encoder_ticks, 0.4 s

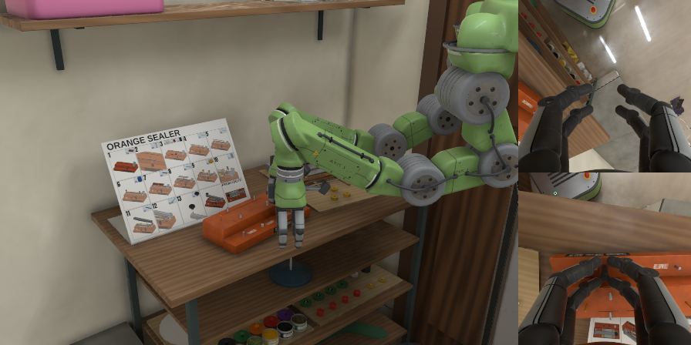R joints -32 30 21 62 120 148 83, 535 86 87, 0 0 -100, 37 93 0, 6, tips 18 -11 146, 18 11 147, -18 12 147, -18 -13 147. L joints 25 -27 90 55 105 165 15, 423 360 144, 0 0 -100, -43 90 0, 35, tips 18 25 147, 18 -25 147, -18 -25 147, -18 25 147. Torso joints 691. Base. Camera 94 1296 716, 37 -85 -38, -92 -39 -1
1686,2392,2285,2751,3414,3732,2997,6,18,-11,146,18,11,147,-18,12,147,-18,-13,147,2336,1746,3069,2676,3240,3923,2218,35,18,25,147,18,-25,147,-18,-25,147,-18,25,147,691,0,0,2048

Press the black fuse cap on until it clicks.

1686,2393,2280,2752,3418,3727,3002,0,18,-5,146,18,4,147,-18,5,147,-18,-5,147,2336,1746,3069,2676,3240,3923,2218,35,18,26,147,18,-26,147,-18,-26,147,-18,26,147,691,0,0,2048
